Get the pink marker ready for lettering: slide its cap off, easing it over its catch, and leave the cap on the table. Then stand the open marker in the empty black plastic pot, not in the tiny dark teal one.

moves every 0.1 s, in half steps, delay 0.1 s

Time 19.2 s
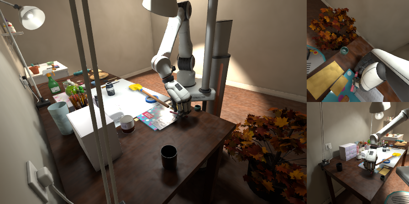C529 R525617425488599511577516438024t521547675i530592678m506592678r482593673l461596656e545490510

R499498502500500500500t500486503i500499500
Rt501488503i500499500
Rt501496501
R499500502t500505499
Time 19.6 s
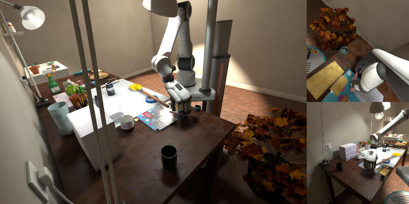C529 R525617425487599511576517438037t521533678i530592678m506593678r482593673l461596656e545491510

Rt500507499
Rt500508498
R501494503t500507499
R501488503t500503499i500502500m500502500r500502500l500502500
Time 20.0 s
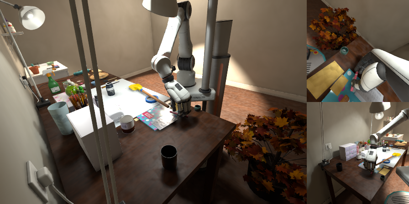C529 R525616425488599511577517438030t521541677i530592678m506593678r482593673l461596656e545490510

R499480502498496499500t500499500
R497478501498492499500t500497500m500501500
R497478503499488497500
R498482504501486498500
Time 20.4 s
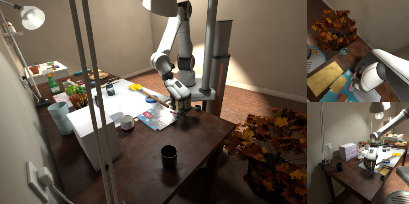C529 R524613425488599509579516441033t521540676i530594678m506594678r482595673l461598655e545490512

R497484503501486498500
R497486503499488497500
R497488503499490497500
R498492504501492498500
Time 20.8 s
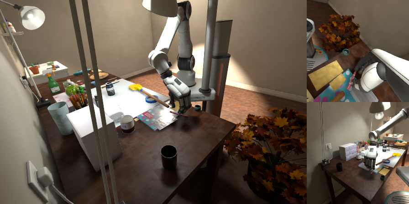C529 R524609426488599507585514450033t521539676i530594678m506594678r482595673l461598655e545490511

hold
R499498502
R501498503500500500500
hold
hold
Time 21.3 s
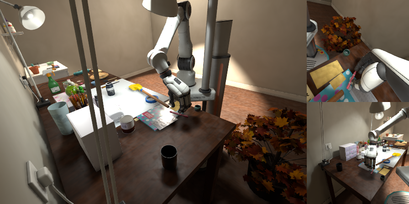C529 R524609426489599508586514451033t521539676i530594678m506594678r482595673l461598655e545490511

hold
R499510502
R499520502
R499526502
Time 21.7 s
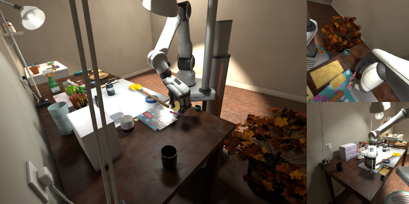C529 R524610426489599508586514451033t521539676i530594678m506594678r482595673l461598655e544490510

R500526500498500499500
R500522500
R499516502
R501510503
